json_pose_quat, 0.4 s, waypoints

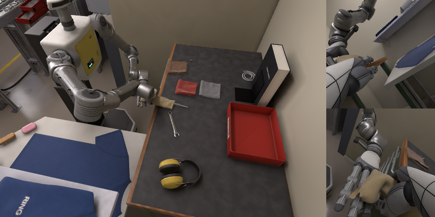R 513 -122 893, 0 -4 -100, 2 100 -4, 0, tips 18 48 132, 24 62 135, 6 50 134, -11 52 130. L 442 -105 820, 15 -63 -77, -17 75 -64, 39, tips 30 -105 101, 29 -155 105, 5 -166 110, -19 -156 106. Base. Camera 748 -877 1820, -12 61 -78, 98 19 -1
{"right": {"position": [0.513, -0.122, 0.893], "rotation": [0.002, 0.012, 1.000, -0.021], "gripper": 0.000, "thumb": [0.018, 0.048, 0.132], "index": [0.024, 0.062, 0.135], "middle": [0.006, 0.050, 0.134], "ring": [-0.011, 0.052, 0.130]}, "left": {"position": [0.442, -0.105, 0.820], "rotation": [0.040, -0.108, 0.934, -0.340], "gripper": 0.039, "thumb": [0.030, -0.105, 0.101], "index": [0.029, -0.155, 0.105], "middle": [0.005, -0.166, 0.110], "ring": [-0.019, -0.156, 0.106]}, "base": [0.000, 0.000, 0.000]}

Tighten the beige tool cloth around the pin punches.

{"right": {"position": [0.513, -0.121, 0.891], "rotation": [-0.001, 0.012, 1.000, 0.003], "thumb": [0.019, 0.062, 0.126], "index": [0.023, 0.050, 0.131], "middle": [0.006, 0.046, 0.132]}, "left": {"position": [0.442, -0.105, 0.821], "rotation": [0.039, -0.108, 0.933, -0.340], "gripper": 0.040, "middle": [0.005, -0.165, 0.111], "ring": [-0.020, -0.159, 0.102]}}
